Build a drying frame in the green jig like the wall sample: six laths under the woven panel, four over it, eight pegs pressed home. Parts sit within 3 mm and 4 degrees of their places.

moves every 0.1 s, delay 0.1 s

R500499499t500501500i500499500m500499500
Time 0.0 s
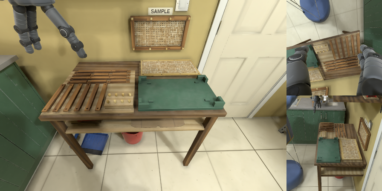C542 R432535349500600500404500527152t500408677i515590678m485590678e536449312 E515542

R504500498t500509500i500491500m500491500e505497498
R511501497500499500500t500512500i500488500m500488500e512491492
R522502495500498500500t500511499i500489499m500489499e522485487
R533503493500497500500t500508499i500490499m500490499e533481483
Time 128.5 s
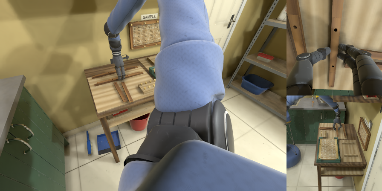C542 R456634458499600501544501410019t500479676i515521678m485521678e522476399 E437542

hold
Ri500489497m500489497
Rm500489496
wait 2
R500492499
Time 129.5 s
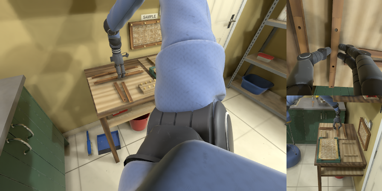C542 R457627458499600501544501410019t500479676i515521678m485520678e526470396 E437542

R531476511
R540486515e518497496
R544493517e518500499
R547496518e519503501
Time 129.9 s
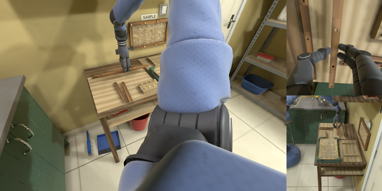C542 R471619464499600501544501410019t500479676i515521678m485520678e535467393 E437542

R549497518e519505501
R550498519
R549497519
R549498518
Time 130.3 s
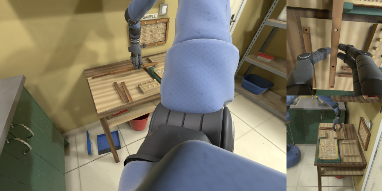C542 R490618471499600501544501410019t500479676i515521678m485520678e543467391 E437542

R549498519
R550498519
R549498519
R550498518
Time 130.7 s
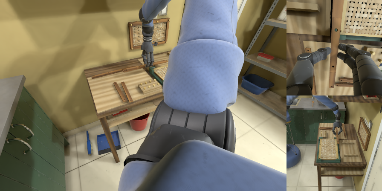C542 R511618480499600501544501410019t500479676i515521678m485520678e551469390 E437542

R549498518
R549498518
R550498519
R549498519
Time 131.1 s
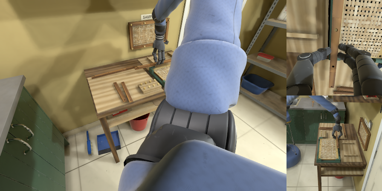C542 R533619488499600501544501410019t500479676i515521678m485520678e557471391 E437542

R549498518
R547500517
R543502516
R533506512
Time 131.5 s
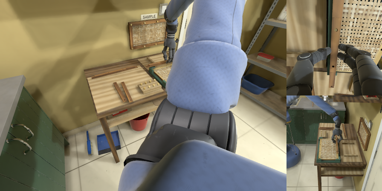C542 R554619497499600500544501410019t500479676i515521678m485520678e562476392 E437542

R522509507
R512507504
R505503501
R501500499
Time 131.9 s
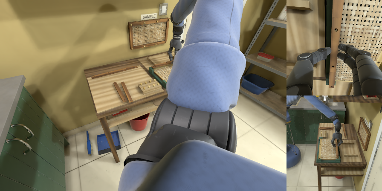C542 R564623501499600500544501410019t500479676i515521678m485520678e564481395 E437542

hold
R500498498500500500500
hold
hold
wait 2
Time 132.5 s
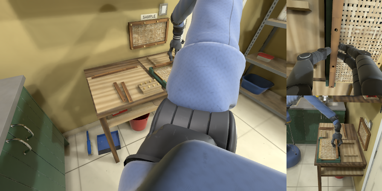C542 R565623501499600501544501410019t500479676i515521678m485520678e564482395 E437542

hold
R500498499
hold
R500498499
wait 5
R500501499498500498500
R500505500497499497500
R500508500498499497500
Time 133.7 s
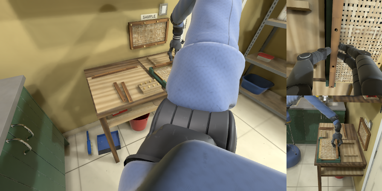C542 R564624501501600499544498410019t500479676i515521678m485520678e561483397 E437542

R500505499499500499500
R500501499
R500499500
hold
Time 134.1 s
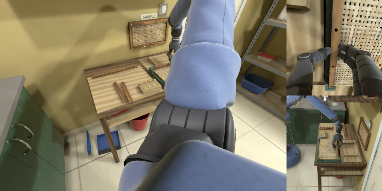C542 R564627502502600497544496410019t500479676i515521678m485520678e559485398 E437542

Ri500488495
hold
hold
R500498499t500506498i500494498m500494498
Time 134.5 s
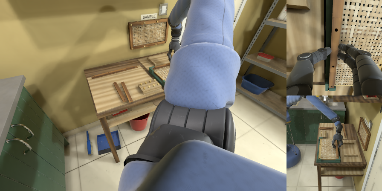C542 R564627502503600497544496410019t500480676i515521678m485521678e559485399 E437542

R500497499t500501500i500500501m500500501
Rt500498500i500501500m500501500
R500497499t500497500i500502500m500502500
Rt500497499i500502499m500502499
Rt500498500
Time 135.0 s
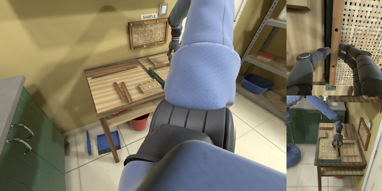C542 R564627502503600497544496410024t500477676i515524678m485523678e559485398 E437542

hold
Rt500499500
R499496498t500499500
R498491498
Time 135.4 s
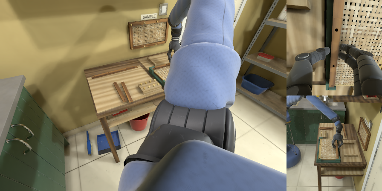C542 R564626502503600497544496410027t500475676i515525678m485524678e559485398 E437542

R493485497t500499500m500501500
R483482495
R471482493
R460487492
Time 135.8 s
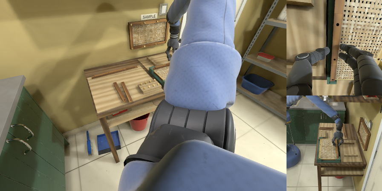C542 R557620500503600497544496410028t500474676i515525678m485525678e556480396 E437542

R453493491
R450497490
R449498489501500501500
R449497489
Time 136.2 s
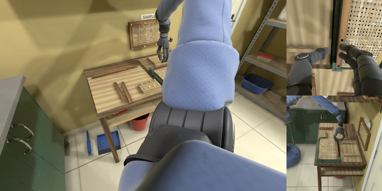C542 R535619497503600498544497410028t500474676i515525678m485525678e550476396 E437542

R449497488
R448498489500500501500
R447499490501500502500
R448499489
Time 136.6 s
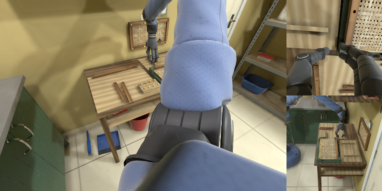C542 R513619493502600499544498410028t500474676i515525678m485525678e543475397 E437542

R449498489e477504506
R448497489e475504506
R448498489501501502500e476505506
R448498489e477507506
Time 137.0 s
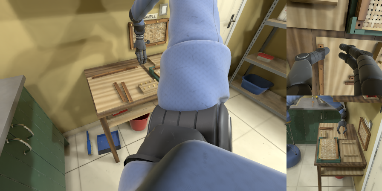C542 R490619489501600500544499410028t500474676i515525678m485525678e533474398 E437542

R449498489
R449498489
R448498489501500501500
R448498489
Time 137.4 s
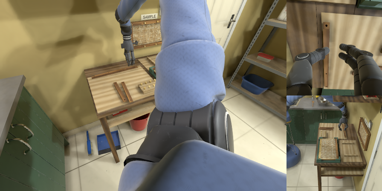C542 R470619486500600500544500410028t500474676i515525678m485525678e524475399 E437542

R452501490
R456506491
R464512492
R476516494
